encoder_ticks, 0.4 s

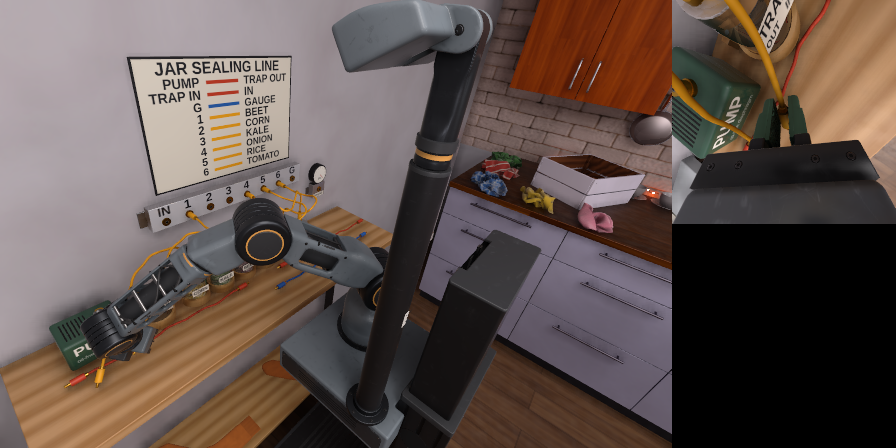R joints -60 52 79 -42 60 -42, 429 412 69, 49 -32 -81, -75 -63 -20, 14. Torso joints 541. Base. Camera -214 551 757, 51 -68 -53, -76 -65 10
1370,2635,2944,1565,2729,1574,14,541,0,0,2048

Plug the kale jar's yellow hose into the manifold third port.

1423,2526,3004,1635,2763,1641,1,541,0,0,2048
